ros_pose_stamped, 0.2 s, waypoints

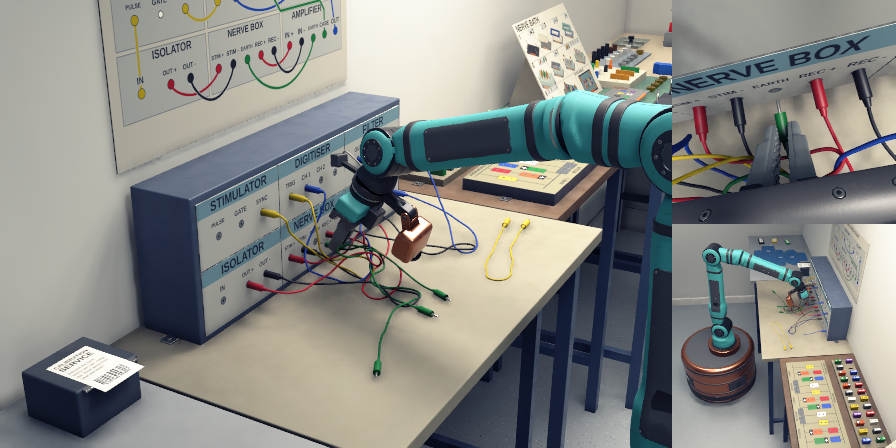R 722 24 65, 48 12 -87, 24 -97 0, 10. Camera -421 1144 760, 66 -65 -38, -70 -71 -2
pose: {position: {x: 0.7219, y: 0.0235, z: 0.0650}, orientation: {x: -0.960, y: -0.116, z: -0.253, w: 0.030}}
gripper: {position: 0.0098}

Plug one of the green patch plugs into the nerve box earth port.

pose: {position: {x: 0.7220, y: 0.0236, z: 0.0649}, orientation: {x: -0.960, y: -0.121, z: -0.250, w: 0.031}}
gripper: {position: 0.0004}
